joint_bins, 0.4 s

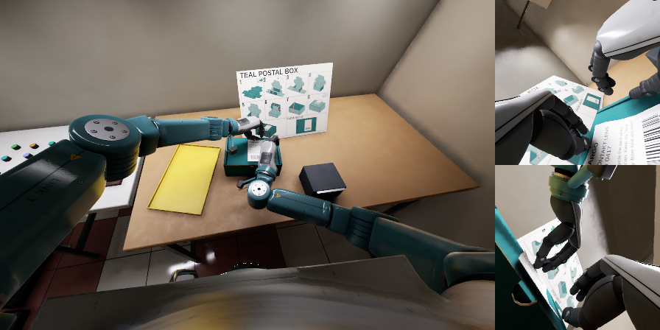R joints 33 18 -69 95 -58 -91 75, 524 -149 951, 65 -49 -58, 63 -6 77, 21, tips 15 29 124, 21 65 125, 4 65 125. L joints 83 1 -120 47 30 14 66, 608 -103 940, 23 -41 -88, -43 77 -47, 5, tips 16 -37 124, 21 -56 125, 4 -56 125. Torso joints 371. Base. Head -6 54. Camera 119 -7 1418, 59 -6 -81, -10 -99 0

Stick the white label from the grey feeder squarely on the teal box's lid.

128 127 128 123 128 130 132 56 128 128 128 128 128 128 128 128 128 128 128 128 128 128 128 128 38 127 127 128 128 128 128 128 128 128 128 128 128 128 128 128
